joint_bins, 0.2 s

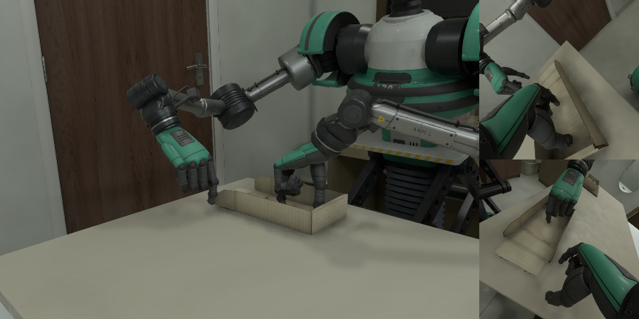R joints 65 30 -39 73 83 -100 -62, 549 -169 32, -11 -10 -99, -8 99 -9, 41, tips 15 8 125, 15 85 125, 6 43 74, -10 40 67, -21 39 59. L joints 56 37 -55 115 68 -69 -28, 446 5 16, 16 0 -99, -7 100 -1, 43, tips 13 -4 124, 14 -81 125, 6 -44 72, -10 -40 64, -21 -39 57. Torso joints 183. Base. Camera 1052 521 319, -65 -72 -25, -74 67 -3

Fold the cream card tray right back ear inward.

116 140 133 149 133 128 134 109 128 128 128 128 128 128 128 128 128 128 128 128 128 128 128 128 128 128 128 128 128 128 32 127 133 129 127 120 130 128 128 126 128 128 126 128 127 127 128 128 128 128
